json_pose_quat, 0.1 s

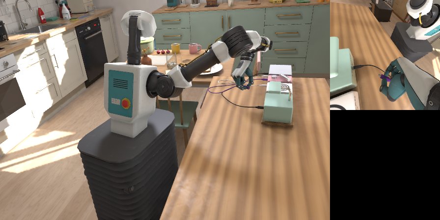R 383 -439 885, -5 -34 -94, -83 53 -15, 1, tips 18 35 106, 19 56 108, 7 45 63, -10 43 56, -22 42 51. Base. Camera -837 -776 1468, 73 49 -47, 51 -85 -10
{"arm": {"position": [0.383, -0.439, 0.885], "rotation": [0.104, 0.462, -0.870, 0.139], "gripper": 0.001, "thumb": [0.018, 0.035, 0.106], "index": [0.019, 0.056, 0.108], "middle": [0.007, 0.045, 0.063], "ring": [-0.010, 0.043, 0.056], "little": [-0.022, 0.042, 0.051]}, "base": [0.000, 0.000, 0.000]}

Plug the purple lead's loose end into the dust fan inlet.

{"arm": {"position": [0.405, -0.456, 0.869], "rotation": [0.071, 0.560, -0.810, 0.159], "gripper": 0.000, "thumb": [0.018, 0.044, 0.101], "index": [0.021, 0.046, 0.102], "ring": [-0.010, 0.044, 0.055], "little": [-0.021, 0.042, 0.051]}}
